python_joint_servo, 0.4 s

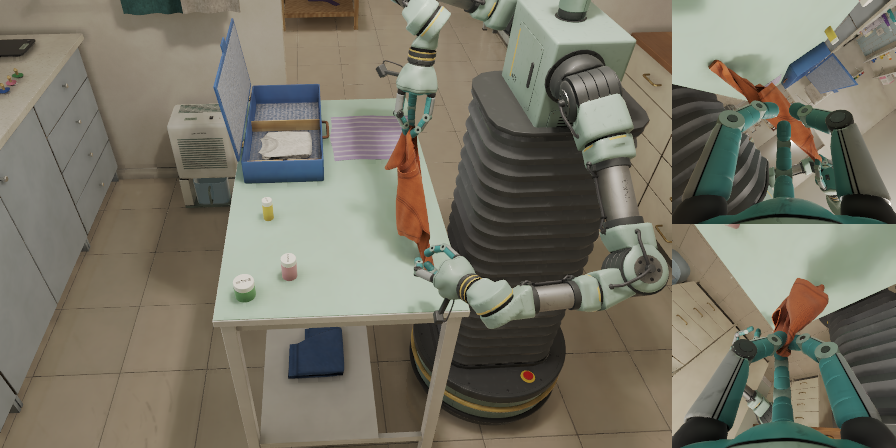R joints 109 2 -90 103 -107 90 50, 396 133 1200, 12 21 -97, -89 -41 -20, 0, tips 0 -4 147, 2 9 146, -11 2 149. L joints -17 51 14 96 -83 84 -27, 372 349 987, 38 -86 -35, 93 35 13, 15, tips 0 16 147, 14 -8 147, -13 -8 146. Torso joints 495. Base. Camera 616 1196 1855, -4 -75 -66, -100 5 -1
right.servo_j([1.906, 0.035, -1.576, 1.804, -1.874, 1.564, 0.881])
right.gripper.move(0.000)
right.move_thumb(0.000, -0.004, 0.147)
right.move_index(0.002, 0.009, 0.146)
right.move_middle(-0.011, 0.002, 0.149)
left.servo_j([-0.288, 0.897, 0.244, 1.679, -1.441, 1.464, -0.466])
left.gripper.move(0.015)
left.move_thumb(0.000, 0.016, 0.147)
left.move_index(0.014, -0.008, 0.147)
left.move_middle(-0.013, -0.008, 0.146)
torso.move(0.495)
base.move(0.000, 0.000, 0.000)

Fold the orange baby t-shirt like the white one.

right.servo_j([1.927, -0.029, -1.529, 1.808, -1.904, 1.578, 0.958])
right.gripper.move(0.049)
right.move_thumb(0.000, 0.027, 0.123)
right.move_index(-0.029, -0.017, 0.111)
right.move_middle(0.031, -0.018, 0.109)
left.servo_j([-0.172, 0.875, 0.148, 1.538, -1.421, 1.569, -0.909])
left.move_middle(-0.014, -0.008, 0.146)
torso.move(0.496)
